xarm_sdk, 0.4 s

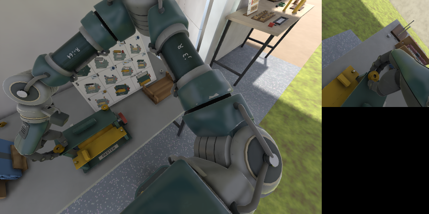R 392 159 157, 0 0 -100, -29 96 0, 19, tips 15 30 124, 24 63 125, 7 65 125, -10 42 56, -22 42 51. Base. Head -39 57. Camera 106 -46 548, 42 -35 -84, -63 -77 0
arm.set_servo_cartesian([392.0, 158.5, 157.0, -180.0, -0.2, -163.3])
arm.set_gripper_position(171)
arm.move_thumb(15.0, 29.5, 123.9)
arm.move_index(24.0, 62.9, 124.8)
arm.move_middle(6.5, 64.8, 125.1)
arm.move_ring(-10.0, 42.1, 56.3)
arm.move_little(-21.8, 41.8, 51.0)
base.move(0.0, 0.0, 0.0)
head.move(-39.3, 56.6)

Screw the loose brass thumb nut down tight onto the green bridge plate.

arm.set_servo_cartesian([392.3, 159.6, 157.1, -180.2, -0.3, -170.7])
arm.set_gripper_position(189)
arm.move_thumb(15.0, 28.4, 124.0)
arm.move_index(24.0, 63.9, 124.8)
arm.move_middle(6.1, 66.1, 125.5)
arm.move_ring(-10.0, 41.3, 56.1)
arm.move_little(-21.4, 41.8, 50.9)
